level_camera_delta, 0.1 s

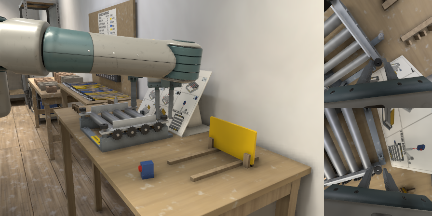R 10 279 992, 0 100 0, 99 0 12, 38. L -137 279 1230, 0 100 -1, -10 1 100, 38. Base. Camera 375, 0 24 97, 100 -1 0

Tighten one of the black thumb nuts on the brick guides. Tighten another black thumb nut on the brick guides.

R500500500500429500500 L500500500501429500500 B500500500
